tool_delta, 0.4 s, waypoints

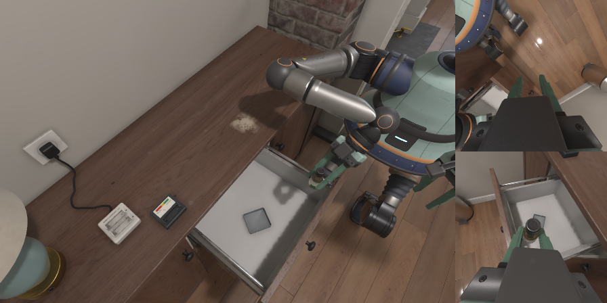R 225 659 337, -60 73 -33, -47 1 88, 31. L 447 581 249, 0 100 -1, 27 -1 -96, 35. Camera 932, -3 83 56, 100 4 0

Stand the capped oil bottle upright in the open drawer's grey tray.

R510538519481500520469 L548507503500501500501
